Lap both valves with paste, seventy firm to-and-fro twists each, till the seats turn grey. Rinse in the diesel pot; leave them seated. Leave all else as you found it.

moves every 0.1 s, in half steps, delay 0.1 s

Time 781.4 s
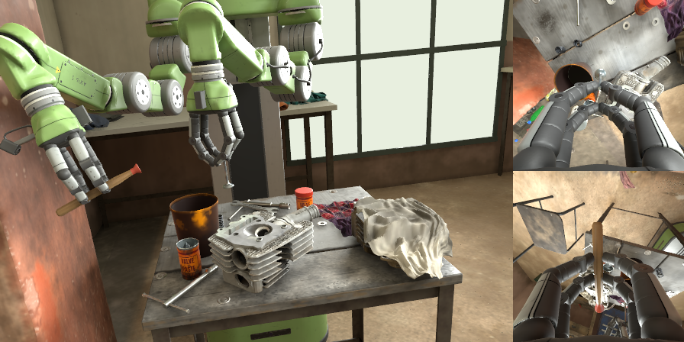C517 R427548404537591484472527592007t518488646i518511646m482511646r482488645e420515486 L475547437501600500594499465000t519509646i518493647m482495646r482506645e505508505

L452500510
L462502509
Rr500535479 L473508506
L483520506
L494530503
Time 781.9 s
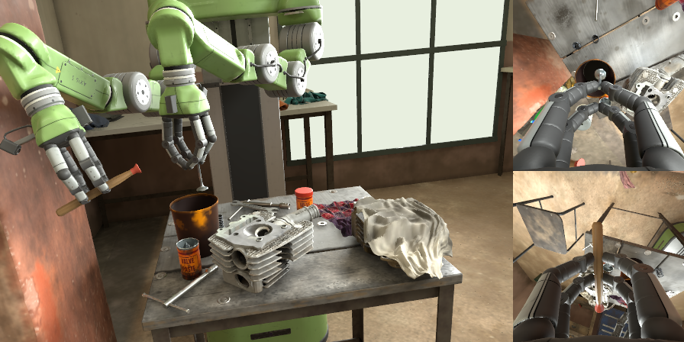C517 R427548404537591484472527592007t518488646i518511646m482511646r482488645e420515486 L462549439500600500594499465000t519509646i518493647m482495646r482506645e498507504

L499538504
L501540504
L501536504
L504528503
L504516503
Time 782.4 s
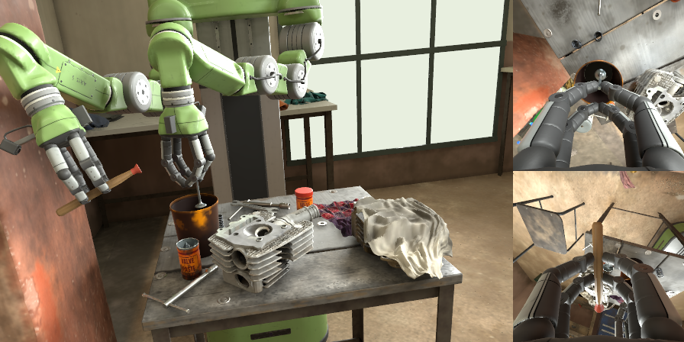C517 R427548404537591484472527592007t518488646i518511646m482511646r482488645e420515486 L461558439500600500594500465000t519509646i518493647m482495646r482506645e497514505

hold
hold
hold
L501512504
L502528502
